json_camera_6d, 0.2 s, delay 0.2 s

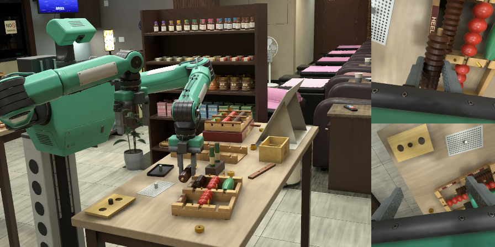R -168 9 1398, 5 97 24, 58 -22 78, 110. L 6 162 1464, 4 97 25, 95 4 -29, 32. Base. Camera 608, -5 -97 -24
{"right": {"position": [-0.168, 0.009, 1.398], "rotation": [-0.813, -0.104, 0.572, 0.580, -0.222, 0.784], "gripper": 0.110}, "left": {"position": [0.006, 0.162, 1.464], "rotation": [0.294, -0.249, 0.923, 0.955, 0.036, -0.294], "gripper": 0.032}, "base": [0.000, 0.000, 0.000]}

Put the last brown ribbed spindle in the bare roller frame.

{"right": {"position": [-0.168, 0.009, 1.397], "rotation": [-0.813, -0.103, 0.573, 0.580, -0.222, 0.784], "gripper": 0.110}, "left": {"position": [0.010, 0.200, 1.399], "rotation": [0.271, -0.244, 0.931, 0.962, 0.024, -0.274], "gripper": 0.000}, "base": [0.000, 0.000, 0.000]}
